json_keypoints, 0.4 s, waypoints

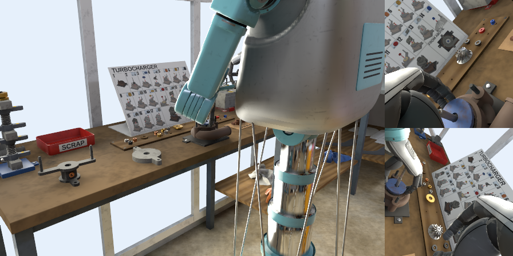R 404 -216 202, 0 0 -100, 71 70 0, 11, tips 15 29 124, 15 65 125, 6 44 75. L 387 -6 75, -2 -2 -100, -96 27 1, 52, tips 15 -12 125, 24 -79 126, 6 -79 126. Base. Camera -413 838 406, 69 -66 -30, -69 -72 0
{"right": {"points": [403.8, -216.4, 322.2, 393.1, -227.0, 202.2, 415.0, -205.4, 202.3], "thumb": [15.2, 28.8, 123.8], "index": [15.4, 65.3, 125.0], "middle": [6.1, 43.8, 74.5]}, "left": {"points": [389.2, -3.3, 194.7, 352.5, 3.6, 75.2, 421.6, -16.0, 74.4], "thumb": [14.8, -12.2, 124.6], "index": [24.0, -79.3, 125.7], "middle": [6.3, -78.9, 125.5]}, "base": [0.0, 0.0, 0.000]}

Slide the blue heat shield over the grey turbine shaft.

{"right": {"points": [403.8, -216.3, 322.3, 393.0, -227.1, 202.2, 415.2, -205.3, 202.3], "thumb": [15.3, 29.3, 123.9], "index": [15.1, 64.6, 124.9], "middle": [6.1, 43.8, 74.0]}, "left": {"points": [389.2, -3.1, 194.6, 349.4, 4.6, 75.1, 424.8, -16.8, 74.3], "thumb": [14.7, -9.0, 124.5], "index": [24.0, -82.5, 125.7], "middle": [6.3, -82.1, 125.5]}, "base": [-0.2, 0.0, 0.000]}
